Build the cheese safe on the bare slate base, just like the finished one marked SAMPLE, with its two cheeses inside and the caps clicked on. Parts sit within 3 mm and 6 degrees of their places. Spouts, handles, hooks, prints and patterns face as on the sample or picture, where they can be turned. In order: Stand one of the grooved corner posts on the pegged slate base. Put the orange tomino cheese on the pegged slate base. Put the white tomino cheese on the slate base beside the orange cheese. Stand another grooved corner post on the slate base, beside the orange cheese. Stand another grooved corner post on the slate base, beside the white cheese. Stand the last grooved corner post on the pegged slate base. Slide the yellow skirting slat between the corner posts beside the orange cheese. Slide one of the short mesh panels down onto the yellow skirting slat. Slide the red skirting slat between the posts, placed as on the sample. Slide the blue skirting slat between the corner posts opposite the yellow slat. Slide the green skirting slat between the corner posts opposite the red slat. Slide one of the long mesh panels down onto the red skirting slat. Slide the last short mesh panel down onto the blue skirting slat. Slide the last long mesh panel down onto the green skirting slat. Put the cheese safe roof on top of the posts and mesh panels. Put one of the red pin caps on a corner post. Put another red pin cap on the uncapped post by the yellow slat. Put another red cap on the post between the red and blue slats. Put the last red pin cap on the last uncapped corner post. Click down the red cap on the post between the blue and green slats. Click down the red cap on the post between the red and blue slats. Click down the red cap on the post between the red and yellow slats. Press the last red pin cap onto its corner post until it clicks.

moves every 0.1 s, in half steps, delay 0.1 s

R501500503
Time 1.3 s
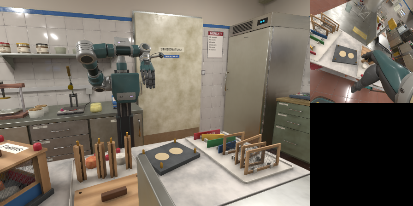C511 R490515477500600500521500402096t515488623i521606624m504606625r487607622l472604602e405469475

hold
Ri501500500r500489501l500498501
Ri502500500m501500500r500458494l502476507
Rm502500500r502437467l506446496
Rm502500500r503449447l507439468
Ri501500500r502476456l505461455
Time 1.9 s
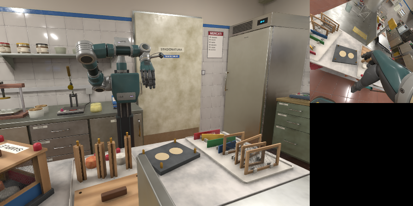C511 R489515477500600500521500402096t515488623i523605624m505606625r488563614l474578609e405469475

Rr501496479l501489465
Rl500501483
Rr500500498
R501496503r500501496l501500497
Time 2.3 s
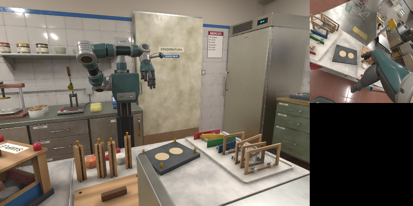C511 R489515477500600500521500402096t515488623i524605624m506606625r490539570l478539563e405469475

R501488503e500490500
R502476504r500500498e501476498
R502464504r500500499e501464498
R501456503e500458500
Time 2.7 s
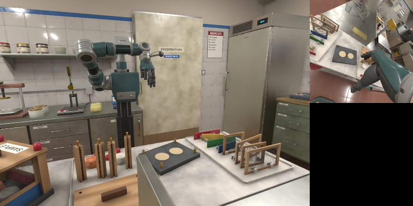C511 R489513477500600500521500402096t515488623i524605624m506606625r490540567l479539560e405467475

R501448503e499456502
R501448503e499456502
R501454503e500458500
R501458503e501460498
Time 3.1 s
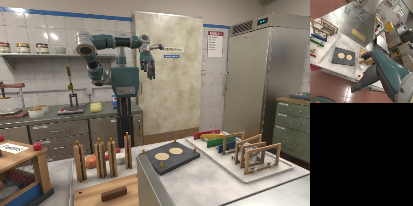C511 R489502477500600500521500402096t515488623i524605624m506606625r490540566l479539560e405457475

R502460504e501460498
R502458504e500460500
R502460504e500462500
R501462503e501464498
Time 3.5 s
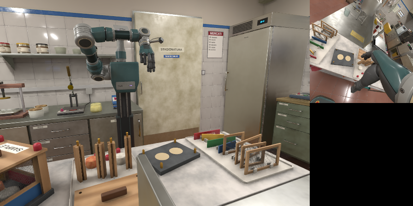C511 R490493477500600500521500402096t515488623i524605624m506606625r490540566l479539560e405448475

R501462503e499462497
R501458503e500458500
R501458503e500458500
R501456503e500460500
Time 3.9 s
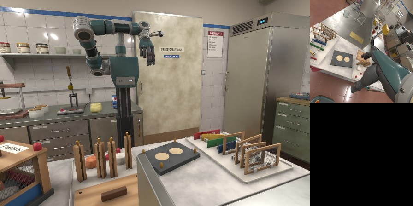C511 R489484477500600500521500402096t515488623i524605624m506606625r490540566l479539560e405439475

R501460503e501462498
R502460504e501460498
R502458504e501458498
R502462504e501460498
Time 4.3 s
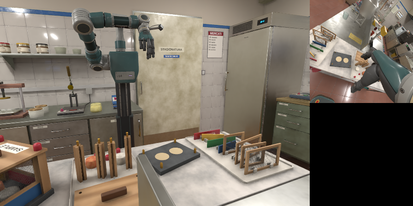C511 R489475477500600500521500402096t515488623i524605624m506606625r490540566l479539560e405430475

R501472503e500466496
R501486503e499480497
Re499496497
hold
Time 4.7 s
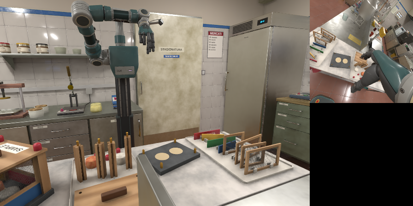C511 R490469477500600500521500402096t515488623i524605624m506606625r490540566l479539560e405423475

hold
B502502501
B507510504
B515522509
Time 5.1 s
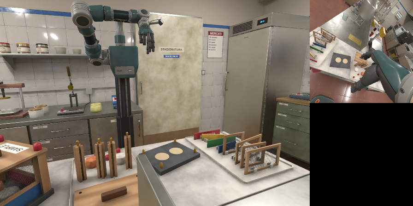C511 R490469477500600500521500402096t515488623i524605624m506606625r490540566l479539560e406423474

B522535514
B528544518
B532549520
B533550521
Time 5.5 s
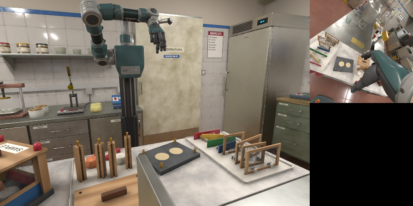C511 R508469474500600500524500403096t515488623i524605624m506606625r490540566l479539560e425423468

B532548520
B528543517
B522534514
B515523510
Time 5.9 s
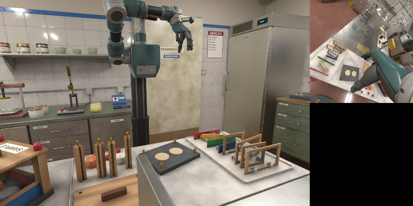C511 R537469469500600500530500405096t515488623i524605624m506606625r490540566l479539560e453423458

B507511505
hold
hold
hold
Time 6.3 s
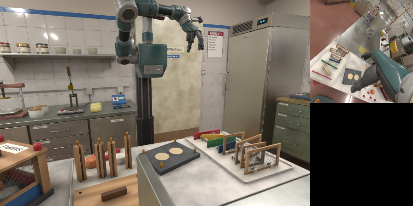C511 R546469469500600500532500405096t515488623i524605624m506606625r490540566l479539560e462423456

hold
hold
hold
hold
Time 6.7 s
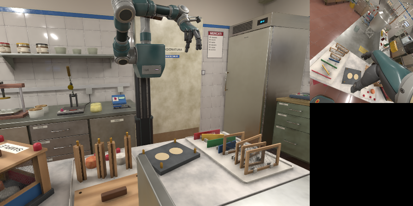C511 R545469469500600500532500405096t515488623i524605624m506606625r490540566l479539560e462423456

hold
hold
R501502505
R505506508505500499500
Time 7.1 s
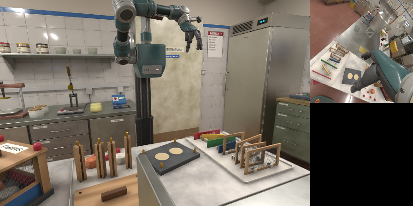C511 R545469469500600500532500405096t515488623i524605624m506606625r490540566l479539560e462423456

R510510515513500494500
R514516523522502490500e498518487
R519520535532504486500e498524485
R522522544539506482500e498534480
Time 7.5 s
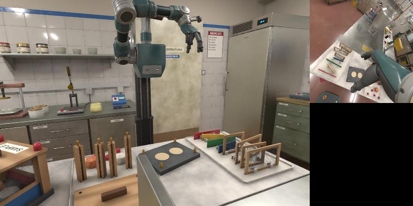C511 R547471472504599510531508405096t515488623i524605624m506606625r490540566l479539560e462426454

R526522553547508480500e496542476
R531518561557510479500e497550475
R534508567567514478500e495556474
R534496572577520477500e492566471
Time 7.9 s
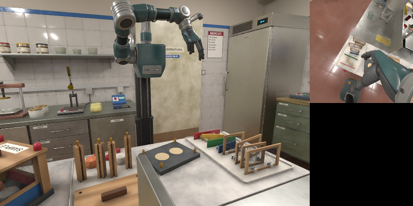C511 R553476484519588543529536412096t515488623i524605624m506606625r490540566l479539560e462434450

R532482571586526477500e490576470
R532466564596530481500e489586472
R532448552605532484500e488592477
R532432531614536489500e484594481
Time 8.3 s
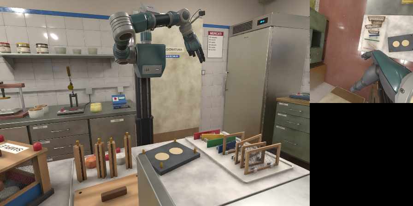C511 R561470499542543580524579444096t515488623i524605624m506606625r490540566l479539560e460449444

R530420504622538495500e479602485
R525416473631538500500e477608491
R519420437639538507500
R514432399644536513500
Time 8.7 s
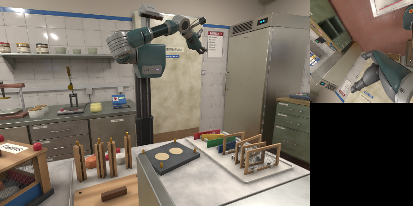C511 R568451500565469570522595522096t515488623i524605624m506606625r490540566l479539560e456469441

R509456365651534514500
R500490338655530514500
R490532319658526516500
R480576313661524516500
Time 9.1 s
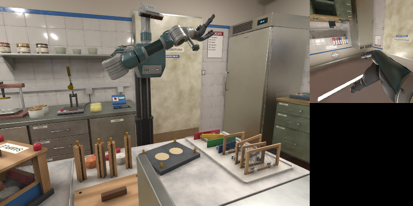C511 R570440469580440493529529591096t515488623i524605624m506606625r490540566l479539560e450493444

R468620317663524512500
R456662333664524508500
R441686359656526505500
R422662390628534505500e450560547
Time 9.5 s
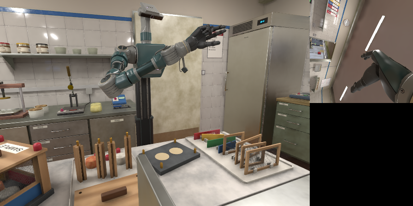C511 R564465427578499437545431557096t515488623i524605624m506606625r490540566l479539560e441515453

R406606413589542507500e447524526
R393558426560546508500e449504511
R388536437547546507500e449494507
R387530451544546505500e453490504
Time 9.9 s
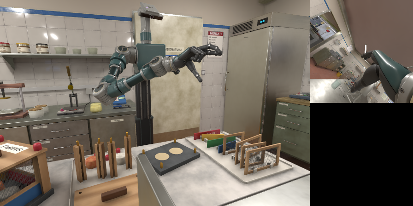C511 R544493406559550436553417483096t515488623i524605624m506606625r490540566l479539560e429523460

R387528462541546506500e455488505
R385534470538544507500e455490508
R376546477540542510500e451492512
R369562484547536515500e449494518
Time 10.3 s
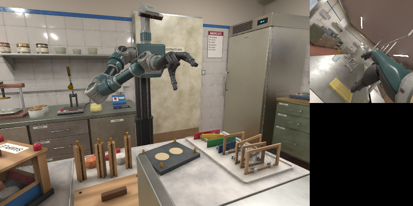C511 R521500397538569439545428447096t515488623i524605624m506606625r490540566l479539560e419521462

R374568499550528518500e450494521
R386564511547520519500e454494521
R400554522543514517500e460494520
R415542528540510515500e464492518
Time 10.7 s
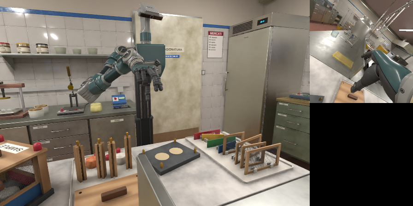C511 R490516396515592464535461415096t515488623i524605624m506606625r490540566l479539560e408520467

R428532531534508514500e467490515
R439524531528504512500e473492514
R449518530524502510500e477494512
R461512526519502507500e481494507
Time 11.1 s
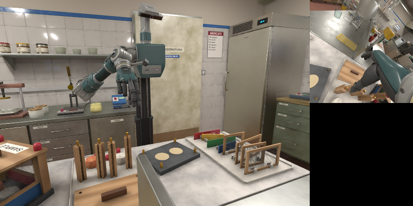C511 R473525402505599488532487406096t515488623i524605624m506606625r490540566l479539560e401519471

R473506521513502506500e487494506
R485504514510500503500
R493502508505500503500
hold
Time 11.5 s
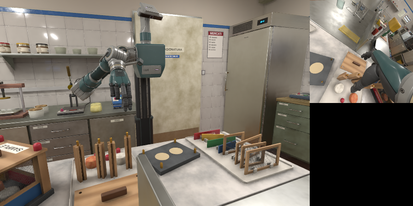C511 R466527407501600499532499405096t515488623i524605624m506606625r490540566l479539560e398518472

hold
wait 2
R501498505
R503498507
hold
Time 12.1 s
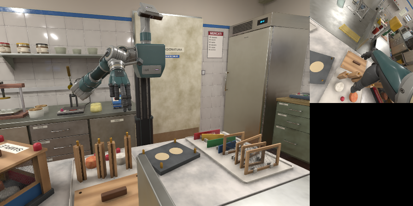C511 R466527407500600500532500405096t515488623i524605624m506606625r490540566l479539560e398518472

R502498504
hold
hold
R502514504500502500500t500505501i500492501m500495500
R502534504500504500500t500510501i500486501m500489500
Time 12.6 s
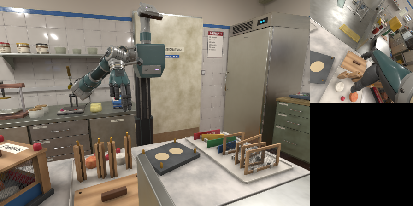C511 R466527407500600500531500405096t515488623i524605624m506606625r490540566l479539560e398518472

R504556505500506500500t500511501i500486501m500488500
R504570505498508499500t500513500i500489500m500488500
R504574505498510499500t500512500i500489500m500488500
R502566504500508500500t500513500i500489500m500488500
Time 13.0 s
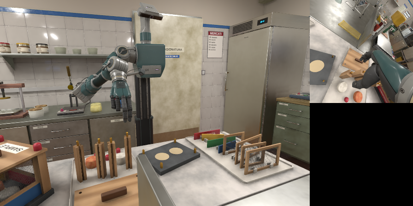C511 R466540407500600500527500404073t515502624i524588626m506592625r490540566l479539560e398522476

R502548504499504502500t500513500i500489500m500488500
R502530504t500511500i500495500m500489500
R502514504500502500500t500503500i500495500m500495500
Rt500502500m500496500
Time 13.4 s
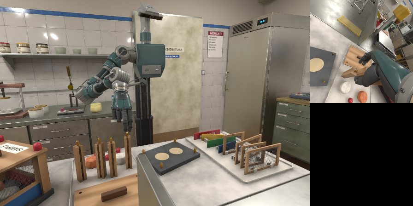C511 R467550408500600500523500403045t515517624i524577626m506577625r490540566l479539560e398526481

R501498503t500502500l500500499
Rt501518497i499491498m500491498r500500498l500500498
R501500503t500501500i500499500m500499500r500500499l500500499
R500508500498502499500t500498500i500502500
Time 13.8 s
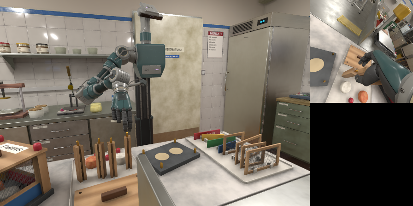C511 R467550408500600500523500403030t516525623i523570625m506571624r490540565l479539559e398526481

R498520499498504499500r500500501l500500501
R500536500
R501546503
R502548504
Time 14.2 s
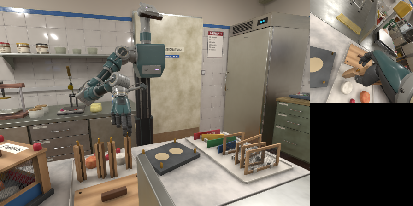C511 R466556407501600500521500402040t515519624i523574625m506574625r490540566l479539559e398527482

R502544504
R501534503
R501522503
hold
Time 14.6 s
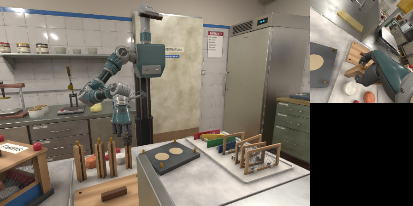C511 R466564407501600500521500402040t515519624i523574625m506574625r490540566l479539560e399530486

R502502504
Rt500503500i500497500m500497500
Rt500505500i500495500m500495500
Rm500495500
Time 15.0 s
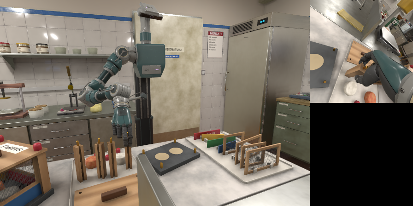C511 R466565407501600500521500402037t515521624i523573625m506572625r490540566l479539560e399530486

Rt500504500i500495500m500495500
Rt500503500i500495500m500495500
Rt500503500i500495500m500495500
Rt500503500i500495500m500495500
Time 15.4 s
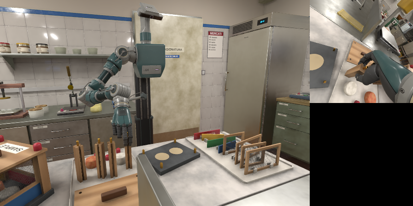C511 R466565407501600500521500402026t515525624i523566625m506566625r490540566l479539560e399530486

Rt500499500i500495500m500495500
Rt500505499i500497499m500497499
Rt501520494i499492497m500492496r500500498l500500498
Rt503534488i498487495m500487493r500500497l501500497
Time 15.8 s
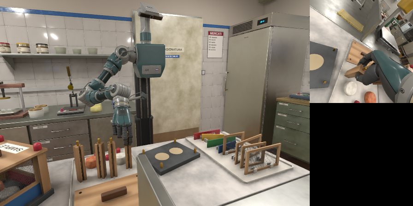C511 R466565407501600500521499402023t515525624i524563625m506563626r490540566l479539560e399530486

Rt504536485i498484494m499484492
R501496503i497483494m499483492r500500497l501501497
R501484503r500500497
R502470501i497482494l500500498
